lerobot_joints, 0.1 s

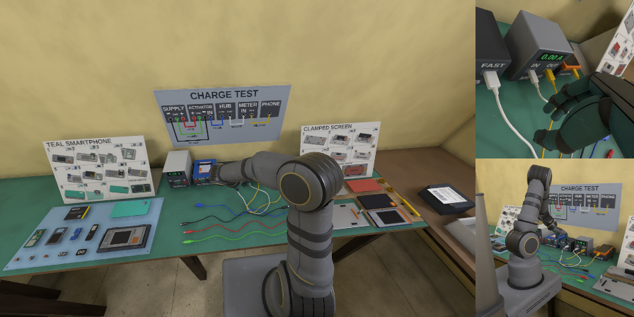R joints 6 22 39 117 -62 63 129, 444 93 95, 4 1 -100, 53 -85 2, 21, tips 13 22 105, 20 56 106, 5 56 106. Torso joints 513. Base. Head -6 44. Camera 21 151 690, 71 -7 -70, -10 -99 0
{"j1.pos": 6.2, "j2.pos": 21.7, "j3.pos": 39.3, "j4.pos": 117.1, "j5.pos": -61.6, "j6.pos": 62.6, "j7.pos": 128.6, "grip.pos": 27, "thumb_x.pos": 13.0, "thumb_y.pos": 22.1, "thumb_z.pos": 104.6, "index_x.pos": 19.9, "index_y.pos": 56.1, "index_z.pos": 105.8, "middle_x.pos": 5.3, "middle_y.pos": 56.2, "middle_z.pos": 105.6, "t1.pos": 513.4, "forward.pos": 0.0, "left.pos": 0.0, "turn_left.pos": 0.0, "pan.pos": -5.8, "tilt.pos": 44.1}

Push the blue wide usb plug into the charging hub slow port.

{"j1.pos": 2.9, "j2.pos": 21.7, "j3.pos": 41.8, "j4.pos": 117.5, "j5.pos": -63.8, "j6.pos": 60.5, "j7.pos": 125.1, "grip.pos": 26, "thumb_x.pos": 13.8, "thumb_y.pos": 22.2, "thumb_z.pos": 104.6, "index_x.pos": 19.9, "index_y.pos": 56.0, "index_z.pos": 105.8, "middle_x.pos": 5.2, "middle_y.pos": 56.2, "middle_z.pos": 105.6, "t1.pos": 513.4, "forward.pos": -0.1, "left.pos": 0.0, "turn_left.pos": 0.0, "pan.pos": -5.8, "tilt.pos": 44.1}
